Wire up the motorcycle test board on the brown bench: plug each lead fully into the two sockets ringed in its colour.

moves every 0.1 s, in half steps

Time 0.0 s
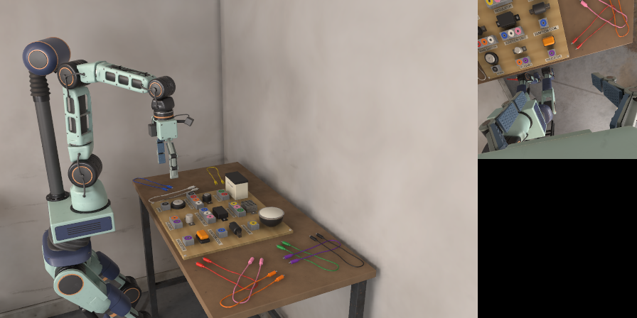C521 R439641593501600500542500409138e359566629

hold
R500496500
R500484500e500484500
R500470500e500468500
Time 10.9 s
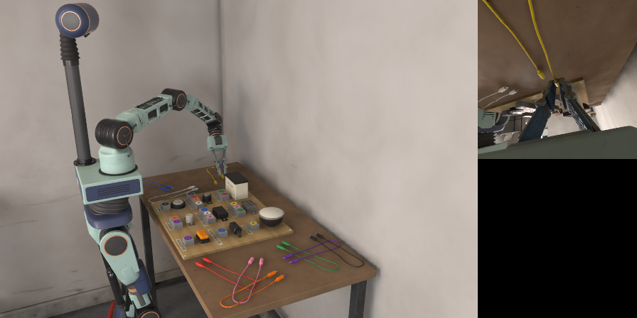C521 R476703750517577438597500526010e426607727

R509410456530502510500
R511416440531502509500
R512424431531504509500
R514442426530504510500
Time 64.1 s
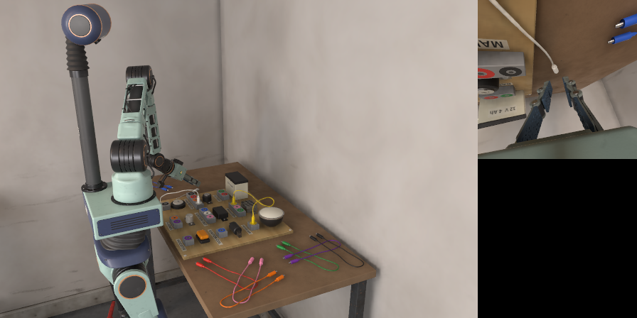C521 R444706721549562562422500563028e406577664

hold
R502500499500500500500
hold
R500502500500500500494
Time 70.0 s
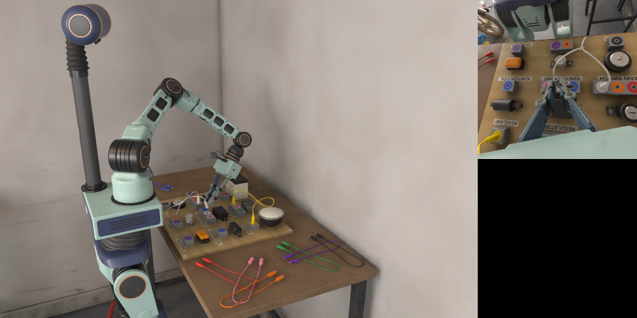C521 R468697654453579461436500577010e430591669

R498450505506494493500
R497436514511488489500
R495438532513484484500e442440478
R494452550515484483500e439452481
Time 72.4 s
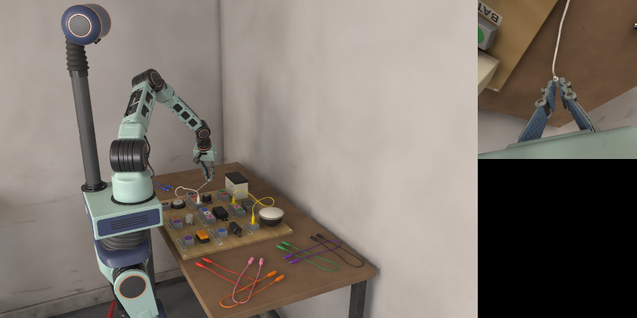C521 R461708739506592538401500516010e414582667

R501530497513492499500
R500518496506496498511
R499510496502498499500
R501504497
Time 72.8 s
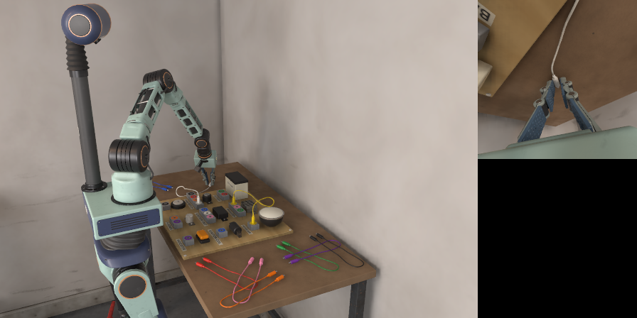C521 R461712739506590544401501511021e423581666

hold
hold
hold
hold
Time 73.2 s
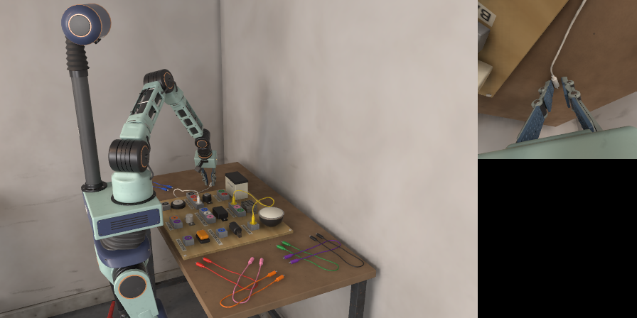C521 R461712739505590544401500511022e423581666

R498490501508500499500e515488490
R497480499514500499500e532474477
R500478496517500500500
R498482494519500499500
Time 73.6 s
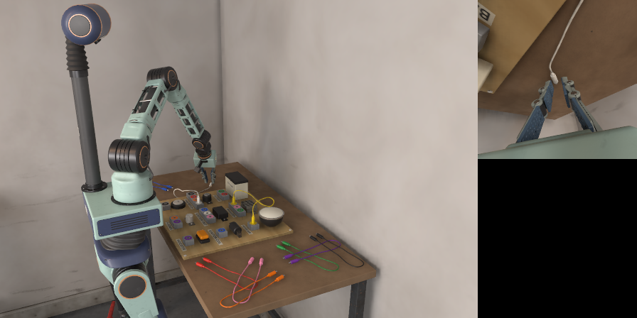C521 R461709738506586551401500512022e428577662

R499484496523500498500
R499488498526500496500
R504494499531500497506
R506498498535500495500
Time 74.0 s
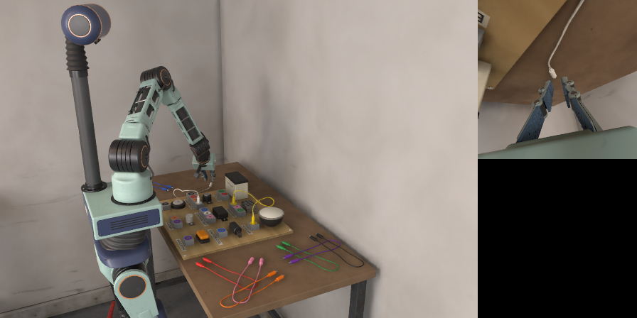C521 R461707738507574567401499511022e420579665

R505502496535502495500
R503502497531502497500
R503504497526500496500
R502502499518500497500
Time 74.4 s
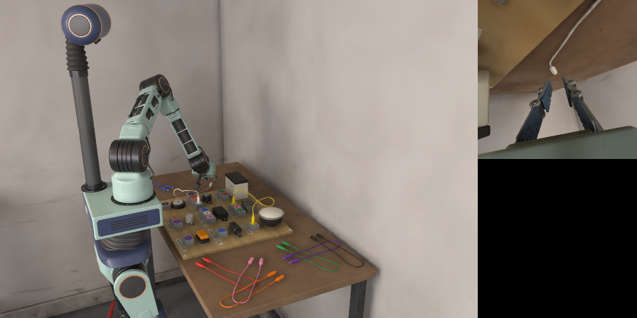C521 R462707737510556582401500512028e418589670

R500500500508500499500
hold
hold
hold
R499508498500498500494
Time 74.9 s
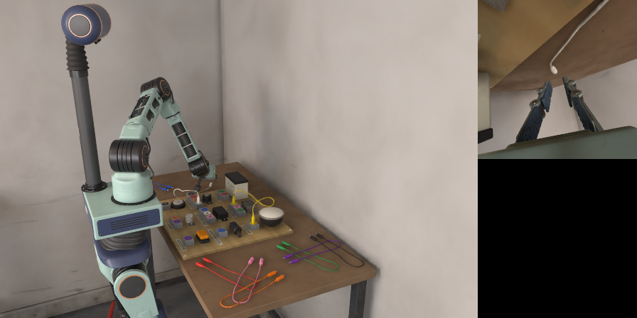C521 R462707737510553584401500512028e418590671

R499516498
R499522498501496502500
R502524499
R502524499500498500500
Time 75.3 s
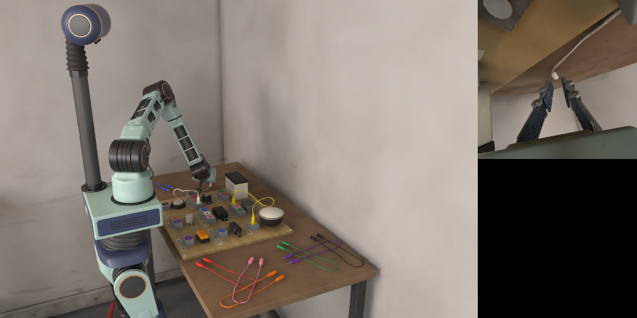C521 R462711736508553584400500510022e420595673

R500520500
R498512501
R500508500
hold
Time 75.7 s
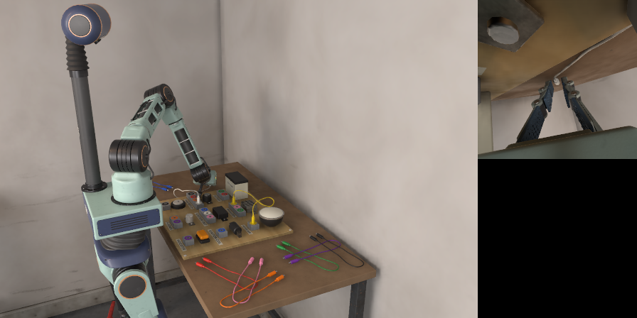C521 R462714736508553585400500509022e421597674

hold
R500504500500500500490
R500504500500500500490
R500504500500500500490
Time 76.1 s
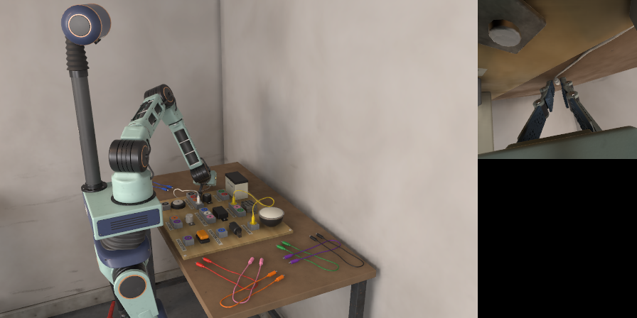C521 R462714736508552585400500509012e421598674

R498502501498500501483
hold
hold
hold
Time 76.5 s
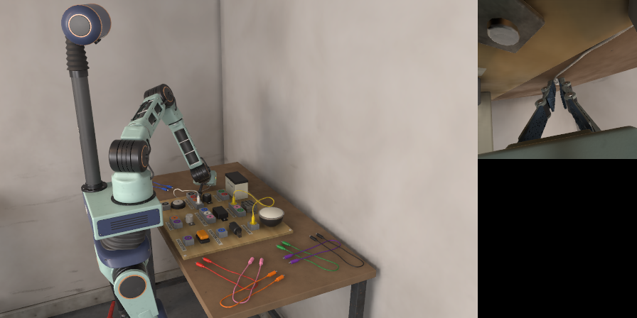C521 R462714737508553585400500509010e420597674

hold
hold
hold
R500490500
R499474498496500501500
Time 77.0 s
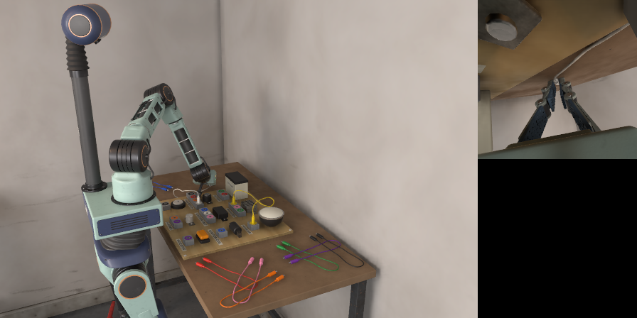C521 R462713736508553584400500509010e420597673

R500446496487504501500
R501422491477506502500
R501412474470510505500
R502412454467512504500
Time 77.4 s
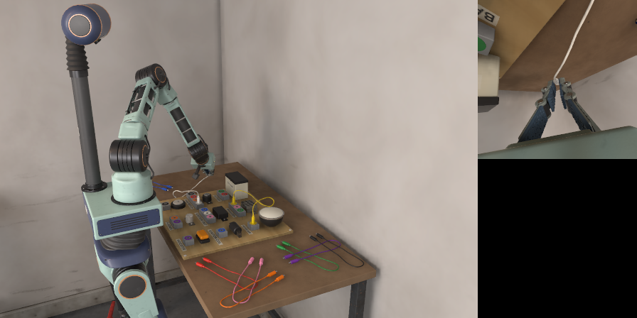C521 R462696732511568573401499515010e416576664

R504418434465512505500
R503428426466510507500
R505450436472508506500
R506474455480506504500e547458434
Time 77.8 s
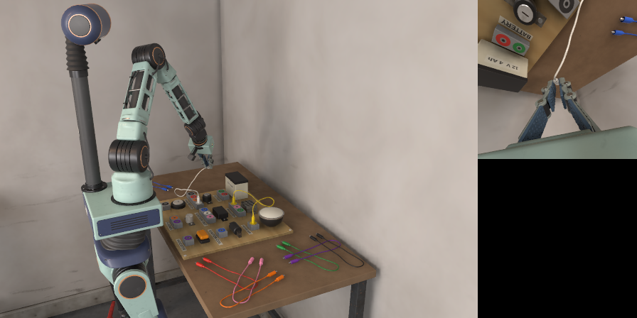C521 R462683718513582556403500523010e420555642

R503488464483506505500e539474452
R503486464484504504500e509482469
R502490456483506505500e469488491
R501498437475508508500e439496509
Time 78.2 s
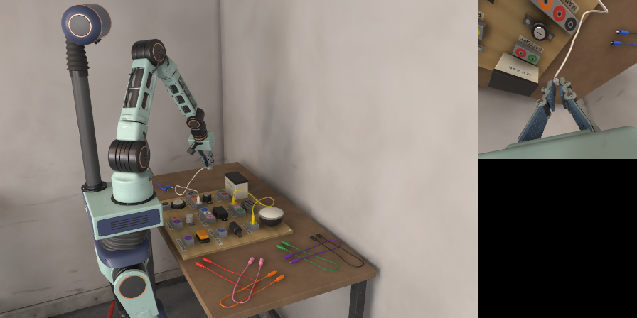C521 R463680709512589544404500527010e422550635

R503500424469510510500e432500513
R503500415466512511500e444506515
R506502412463514510500e457510517
R507504414464512512500e471512520
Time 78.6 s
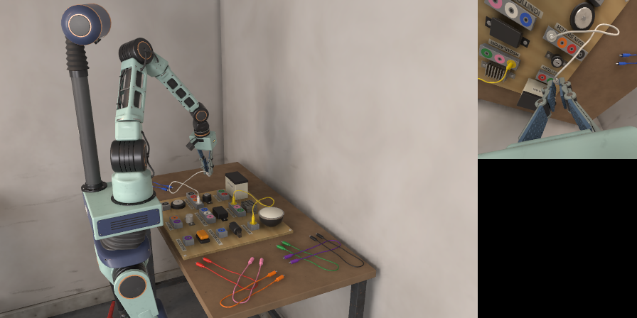C521 R464680691507598521406499535010e410550637

R505504414465512514500e483516524
R505502414465512514500
R505502412465512514500
R503504415467512515500
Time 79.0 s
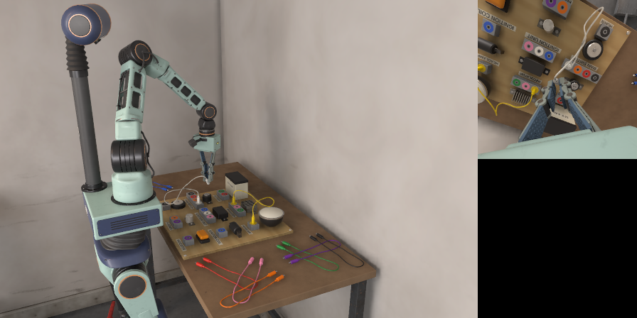C521 R465681672498600496410500544010e409553642

R504510417466512518500
R505520429468512517500
R505536440468512517500
R505552457469510519500
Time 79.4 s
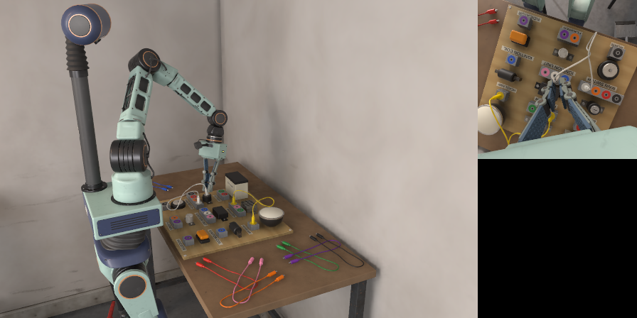C521 R466686658483595473414500552010e414562652

R504558473470510518500
R503556486474510516500
R502544495482508514500
R502530499490506508500
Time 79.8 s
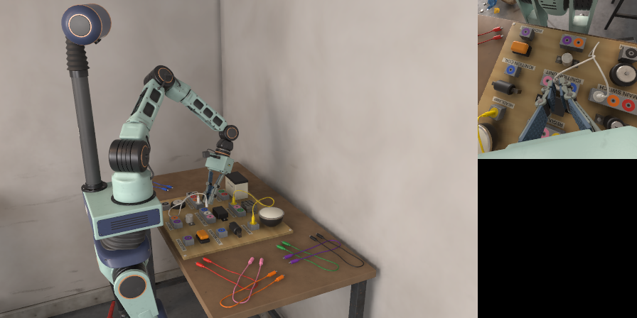C521 R467697655470586458418500557010e423579664

R500516500495502504500
hold
hold
R501504502
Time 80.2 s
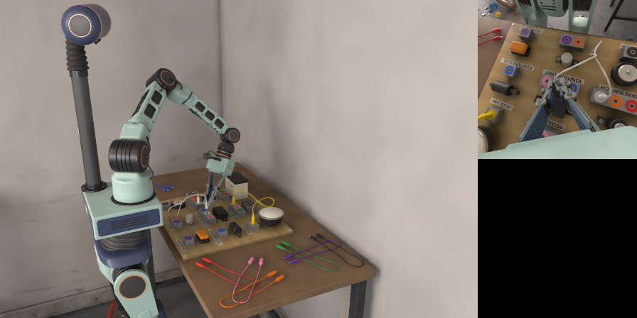C521 R467699655469585457418500557010e425582666

R501510502499502498500
R501512502
R501510502
R500510500
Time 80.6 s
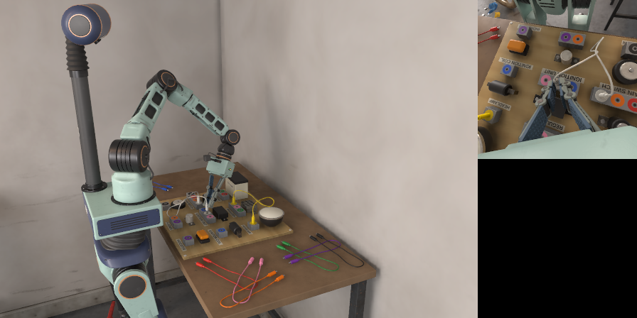C521 R467701655470585457419500558010e425584667

R500512500
R500516500
R500520500
R500520500
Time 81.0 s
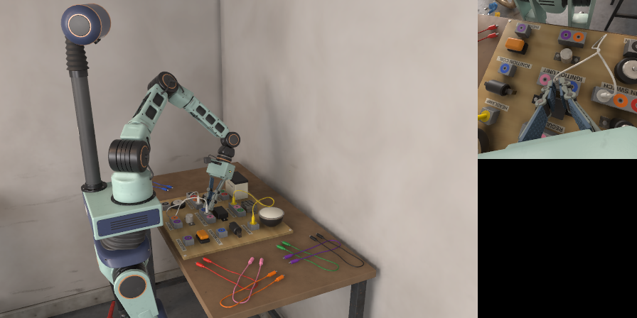C521 R467704655469585457419500558010e426585667

R500522500
R500518500
hold
R500514500502500499500
hold
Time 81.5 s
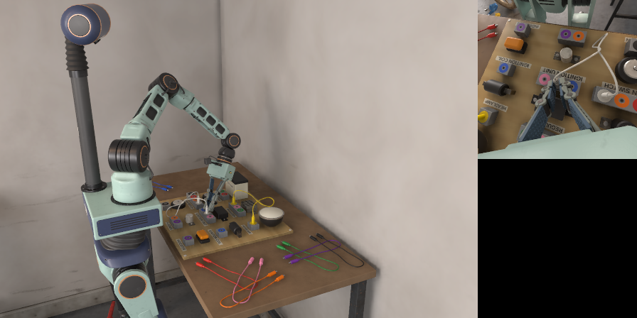C521 R467704655469584456419500558010e427587668

hold
R500506500
R500498500
R500496500
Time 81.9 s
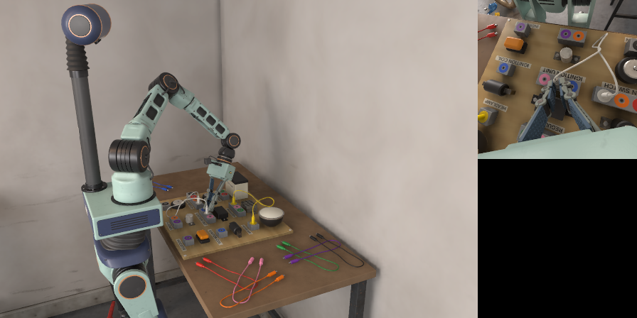C521 R467704655469585457419500558010e427586668

hold
hold
R500496500500500500511
hold
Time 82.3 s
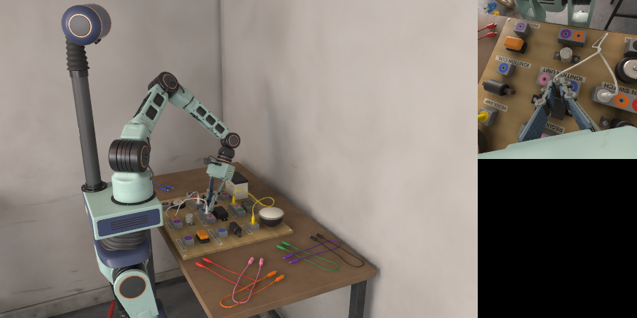C521 R467704655469585457419500558014e426586667

hold
hold
R501498502
R503492503
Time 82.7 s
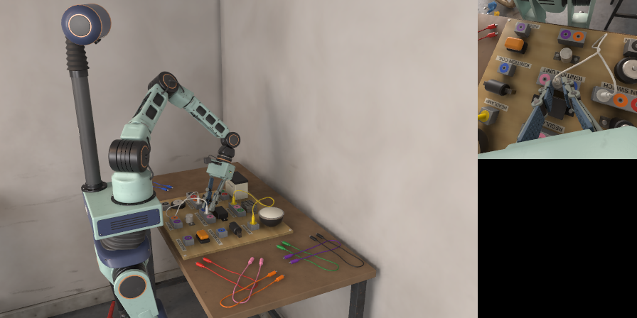C521 R467703655469585457419500558021e426585667

R505474507
R506448510
R506426510502504499500
R505418509507510495500
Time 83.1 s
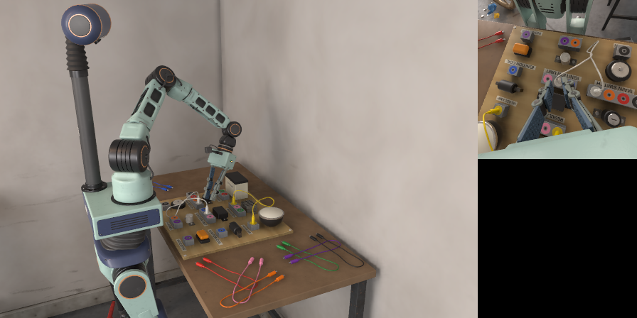C521 R469691657469586459420500560021e425579664

R502438506507512495500
R501470502e509464473
Re528474474
Re534476472
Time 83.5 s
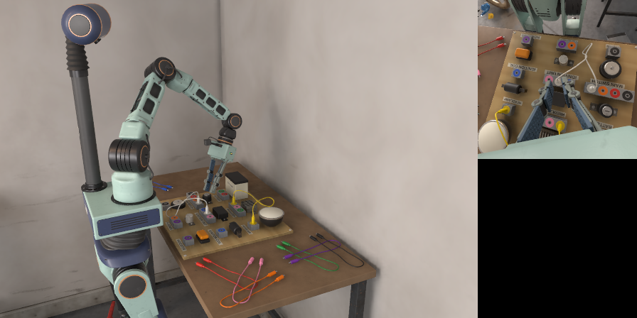C521 R469685658469587462423500563021e426570658

R499500503502500499506e528478472
R490488513508510493500e498470473
R479476523512524487500
R465478537515530483500
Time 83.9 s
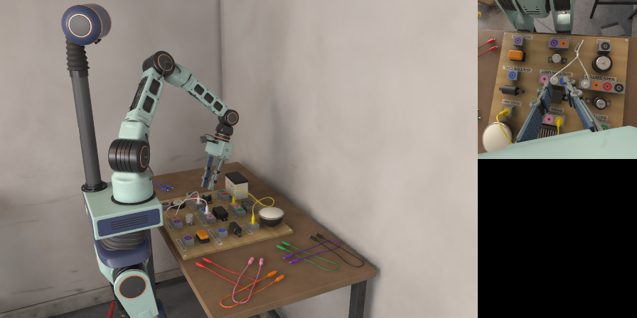C521 R466682662471592472431501572027e426564651

R456490547517530483500
R451498556514530482500
R450498558514530482500
R448498559514530480500
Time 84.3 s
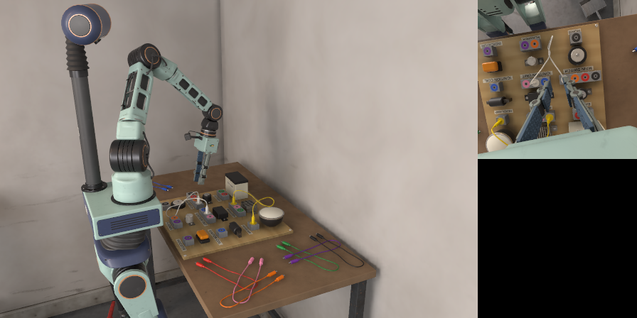C521 R455681674480597488449500586027e416556645

R447498557512530480500
R445498558511530479500
R448498559508530477500
R446498560508530477500
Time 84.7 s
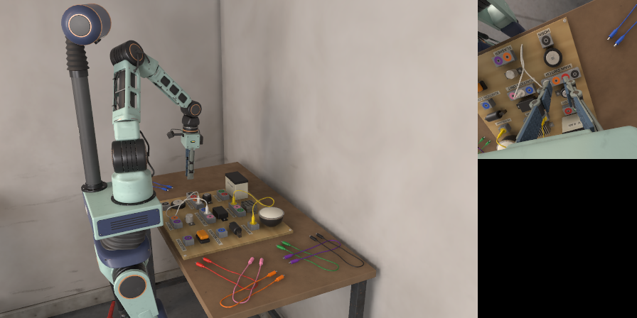C521 R443680687495600498470500595027e402553641

R446500560507530478500
R444500560506530476500
R446498560504530477500
R447498562504530477500
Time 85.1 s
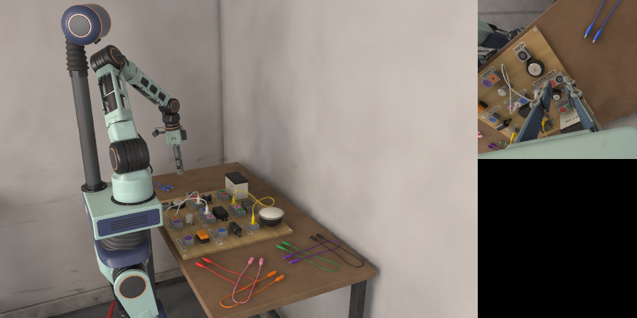C521 R431680700513599501493500600027e384557641

R445500562501532476500
R445502562499530477500
R445506562499530477500e435568525
R447516562498530477500e457570534
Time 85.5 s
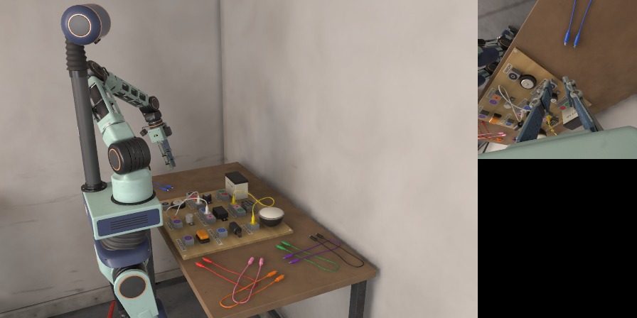C521 R419681714530595496515500599027e365571646

R447530562497530475500e466586545
R452552557495532476500e463616553
R461566549494532479500e463646553
R468574540494530479500e477658552
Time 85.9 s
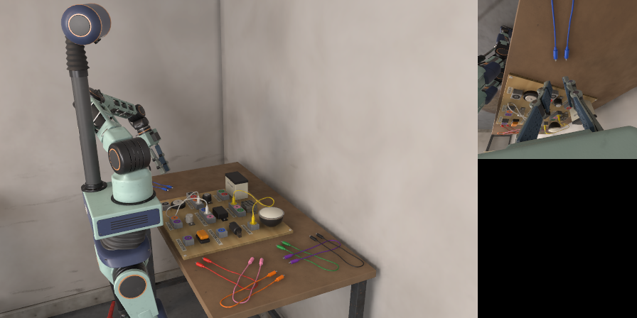C521 R409692726544588482538500592027e357597657

R476572531492530479500e507648545
R486562518493526481500e527626541
R495552508492524486500e542600537
R499534503495516491500e541556527
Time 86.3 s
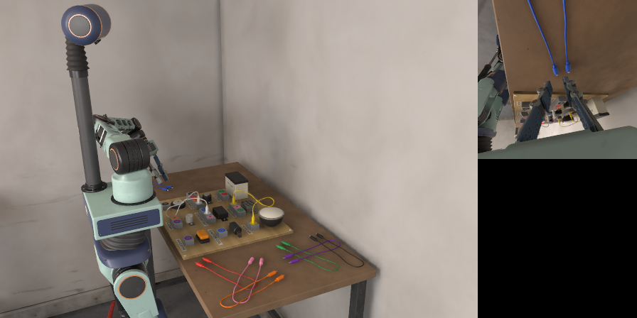C521 R406705729551580467555500584027e362625666

R501520502497508497500e527530513
R501508502500504500500e513508506
hold
hold
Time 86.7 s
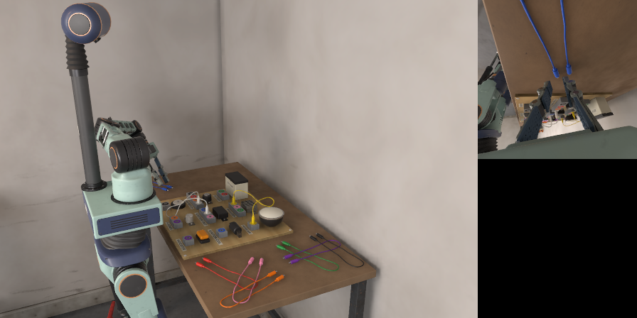C521 R406707729550579465557500582027e366629668

hold
hold
hold
R498506501500498500494
R499514503
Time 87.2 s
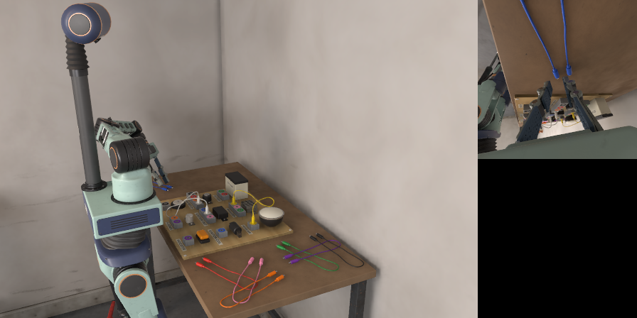C521 R406708729550579466556500583026e366629668

R499522503
R501524502
R501522502
R499518503
